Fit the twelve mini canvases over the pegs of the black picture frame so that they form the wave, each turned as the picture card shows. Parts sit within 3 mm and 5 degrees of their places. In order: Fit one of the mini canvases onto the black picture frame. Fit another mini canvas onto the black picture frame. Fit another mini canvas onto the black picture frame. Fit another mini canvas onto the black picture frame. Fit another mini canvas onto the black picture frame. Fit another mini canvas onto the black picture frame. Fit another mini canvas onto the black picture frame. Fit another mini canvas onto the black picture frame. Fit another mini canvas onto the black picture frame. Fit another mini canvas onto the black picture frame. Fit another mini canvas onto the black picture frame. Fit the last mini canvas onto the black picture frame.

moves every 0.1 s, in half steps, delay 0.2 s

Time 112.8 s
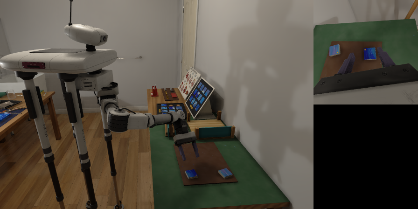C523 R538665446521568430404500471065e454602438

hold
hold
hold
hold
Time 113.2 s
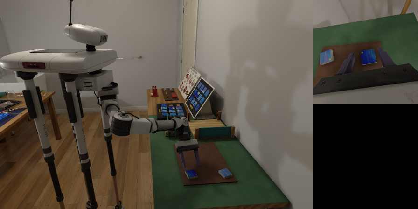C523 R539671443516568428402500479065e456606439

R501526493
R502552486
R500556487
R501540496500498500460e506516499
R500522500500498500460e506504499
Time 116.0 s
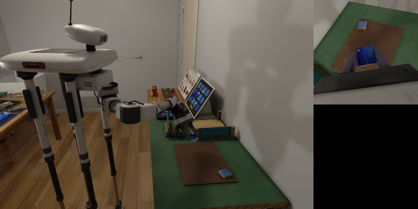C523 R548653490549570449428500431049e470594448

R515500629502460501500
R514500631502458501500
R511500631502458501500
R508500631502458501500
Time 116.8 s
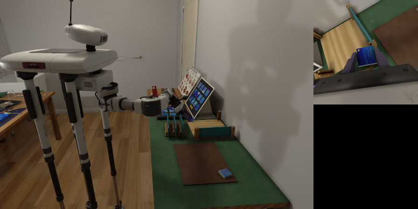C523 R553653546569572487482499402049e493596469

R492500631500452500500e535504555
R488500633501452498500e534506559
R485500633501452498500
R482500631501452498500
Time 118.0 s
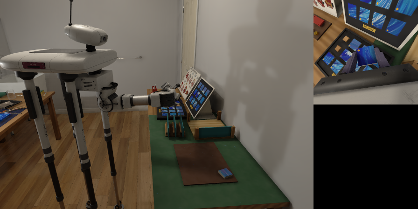C523 R541656632543570556580499440049e511603512

R466544610504444498500
R468550598504446498500
R469550584503452500500
R477540559503464500500
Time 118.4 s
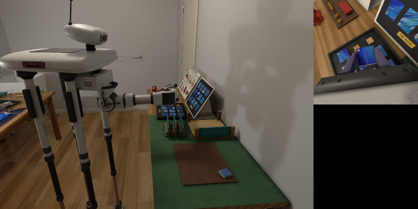C523 R534663654520569569596500473049e512607525

R488528534502478501500
R497514513502490501500
hold
hold
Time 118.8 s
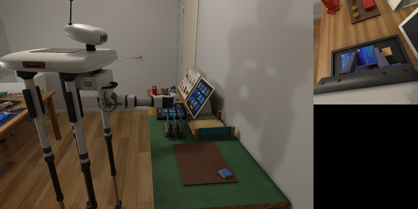C523 R529672668499568573600500501049e510619538

hold
R499516504
R501530508500498500500
R502530507
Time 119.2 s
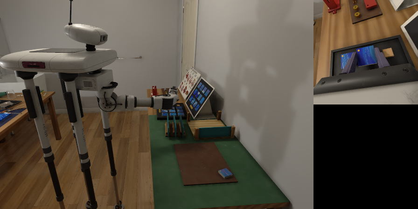C523 R529673668499568573600500501049e510620538

R500522503
R500518500
R500516500
hold
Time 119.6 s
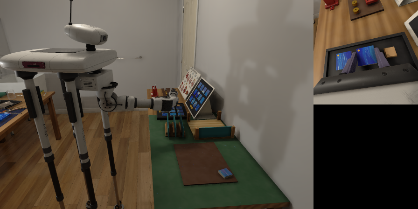C523 R529678669498568573600500502049e509623540

hold
R500504500498500499510
R500504500498500499508
hold
R500502500
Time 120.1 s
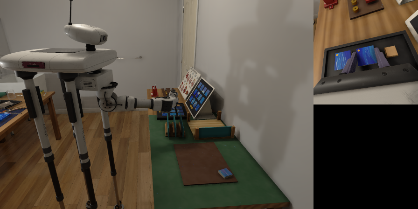C523 R529679669498568574600500502050e509624540

R501498498
R500474497
R502446491500502500500
R508424462500508500500
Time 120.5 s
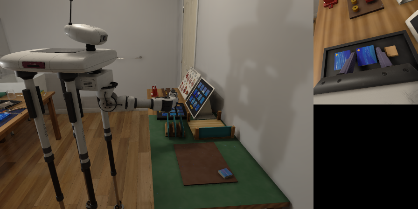C523 R529679669499568573600500502057e509623540

R511418431497514500508
R514418411497516500500
R517424405497516500500
R519438396497518500500
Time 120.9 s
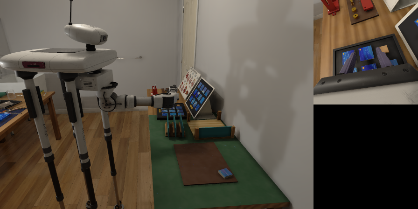C523 R530665661503569573600500496057e512613531

R520450389497518500500
R520464382496518502500
R520474379496518502500
R521482377499518502500
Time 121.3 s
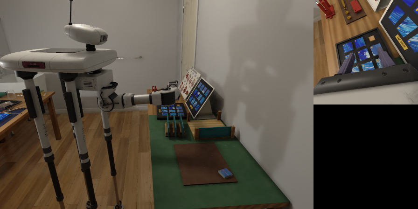C523 R535650636514570570598499481065e509598504

R521486377499518502500
R521490374499518502500
R521494374499518502500
R523498376499516502500
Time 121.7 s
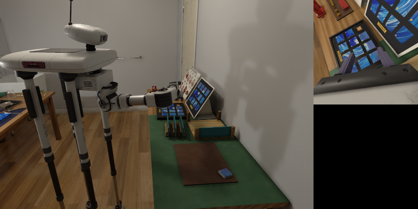C523 R539646610523571567595500468065e501594482

R523498376497516500500
R523498376497518500500
R524498377499518502500
R526498378499518502500
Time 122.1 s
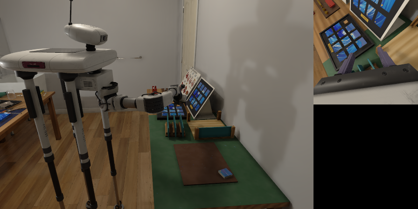C523 R543645586530571563591500458065e491593467

R528498378500518500500
R528498378500518500500
R528498378500518500500
R528498378500518500500
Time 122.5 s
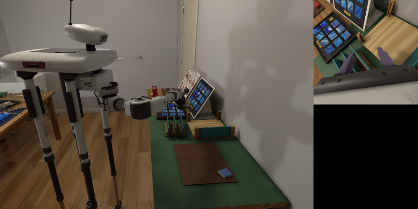C523 R549645556539572558583500444065e472595449

R531498378500518500500
R533496379500518500500
R533496379500518500500
R534498378501518498500
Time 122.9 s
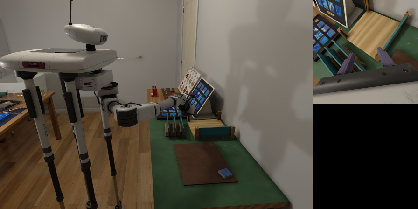C523 R555644533546572553576500435065e461598442

R536502379501518498500
R537506380501518498500
R536512382501518498500
R536520382501518498500
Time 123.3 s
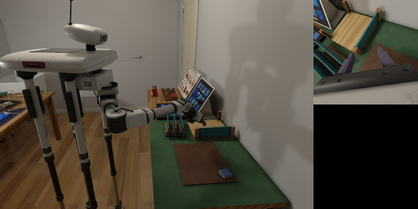C523 R563644503554571546565500424065e450604437

R536528382500518497500
R536536384500518497500
R536544387501518498500
R535554392503518497500
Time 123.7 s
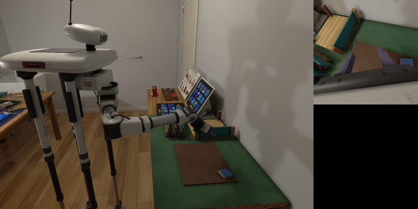C523 R571649477560569539555500416065e448610436

R534560396501518496500
R532566405500518497500
R529564418500516497500
R522550443500512497500
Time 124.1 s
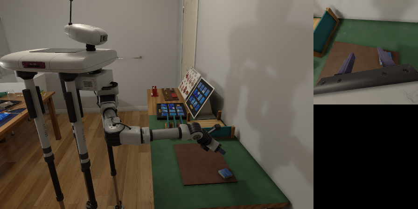C523 R577659457565568533545500411065e449618437

R514532465500508497500
R507514485
hold
hold
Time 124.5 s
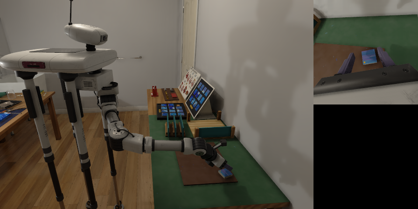C523 R582671443569567527537500407065e453625439

hold
R506528505
R514554509
R512556507
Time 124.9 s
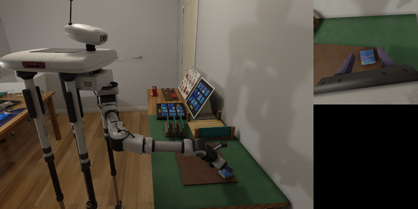C523 R583673443569567527537500407065e453626439

R505542504500500500460
R500522500500500500460
R500510500500500500460
hold
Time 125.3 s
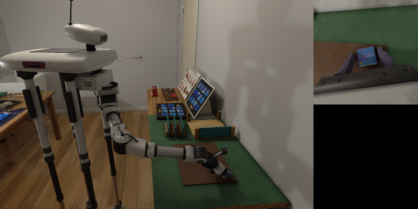C523 R584682444569567527537500407065e455631441

R500500500500500500460
R500498500500500500490
R500500500500500500490
R500500500500500500490
hold
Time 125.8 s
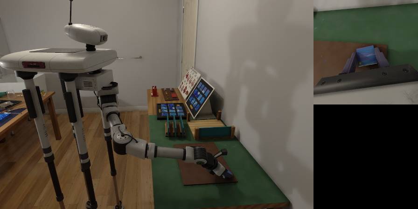C523 R584683444569567527537500407049e455631441

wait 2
R500472500
R499440504
R495410519500504500500
R489396538
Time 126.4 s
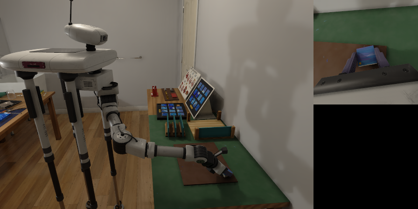C523 R584676445569567527537500407049e455628440

R484400563500504500500
R482416581500506500500
R481442601500506500500
R478464614500506500500
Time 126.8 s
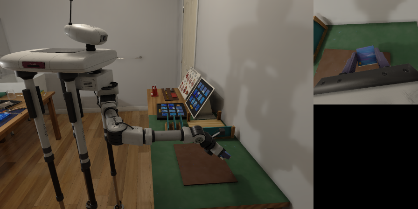C523 R581656457571567524533499405049e450611437

R477478621
R476486623503504500500
R477494621503506500500
R477496621502506501500
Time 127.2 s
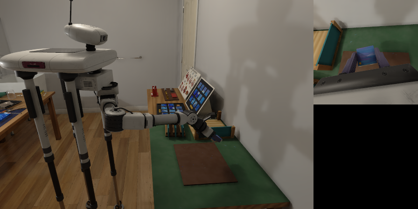C523 R576650482572566521529499404049e451597438

R477500621500506500500
R477500621500506500500
R477502621e559510529
R477502621502506501500e567510535
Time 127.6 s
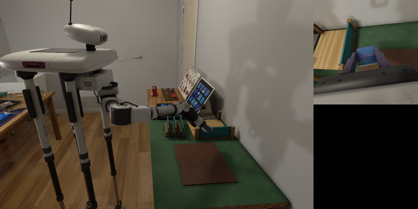C523 R571649509573566518525499403049e460596442

R479502623500506500500e573514540
R479502623500506500500e580512551
R479502623500506500500e584508562
R479502623500506500500e583506569
